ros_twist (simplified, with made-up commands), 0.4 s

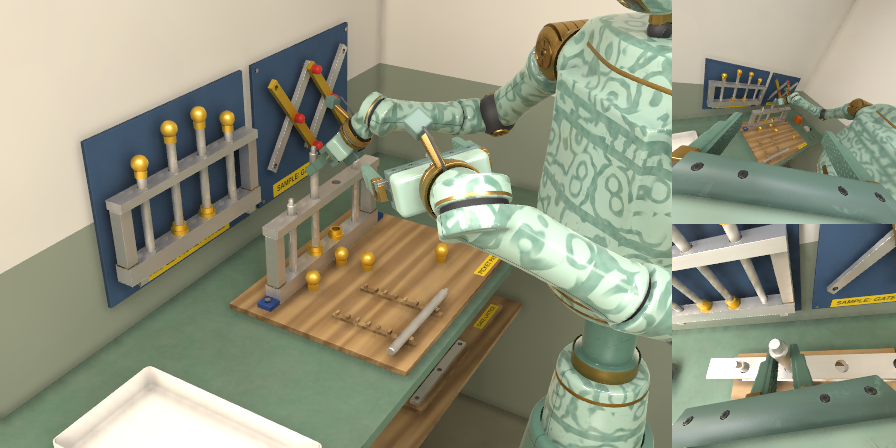R 452 -517 274, 57 -42 -70, -60 -80 0, 18. L 483 203 620, -4 -98 -19, -98 0 20, 110. Base. Camera 806 1083 1057, -21 -84 -49, -97 25 0

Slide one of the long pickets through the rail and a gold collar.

right_twist: {linear: {x: -0.002, y: 0.001, z: -0.024}, angular: {x: 0.00, y: 0.00, z: 0.00}}
right_gripper: {position: 0.000}
left_twist: {linear: {x: 0.000, y: 0.000, z: 0.000}, angular: {x: 0.00, y: 0.00, z: 0.00}}
left_gripper: {position: 0.110}
cmd_vel: {linear: {x: 0.000, y: 0.000}, angular: {z: 0.000}}
